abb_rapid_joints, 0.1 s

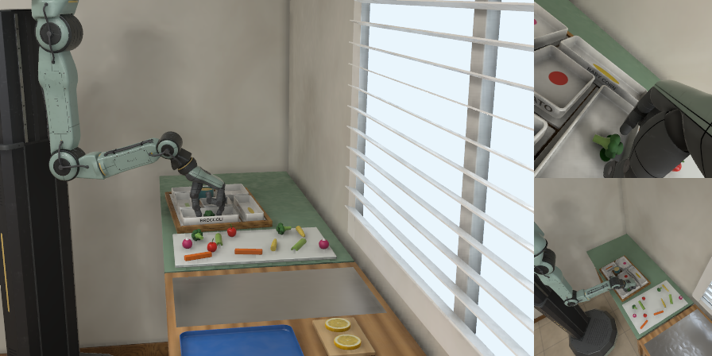R joints -26 -5 113 13 -73 -22, 449 255 53, 0 0 -100, 67 75 0, 29, tips 20 21 149, 19 86 150, 8 52 80, -13 50 72. Torso joints 767. Base. Camera 1891 -1482 743, -56 79 -25, 82 57 0
MoveAbsJ [-26.5,-5.3,113.4,13.4,-73.4,-21.5], vmax, fine, tool0;
g_MoveTo 28.8;
Set_thumb [19.6,21.5,148.8];
Set_index [19.5,86.4,150.2];
Set_middle [7.9,52.4,80.5];
Set_ring [-13.5,49.5,72.0];
Set_torso [766.6];
Set_base [0.0,0.0,0.0];

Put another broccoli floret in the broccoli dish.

MoveAbsJ [-24.7,-4.5,116.5,14.8,-77.9,-23.1], vmax, fine, tool0;
g_MoveTo 36.2;
Set_thumb [19.6,17.1,148.8];
Set_index [19.0,94.0,150.2];
Set_middle [7.9,52.4,87.5];
Set_ring [-13.5,48.8,77.3];
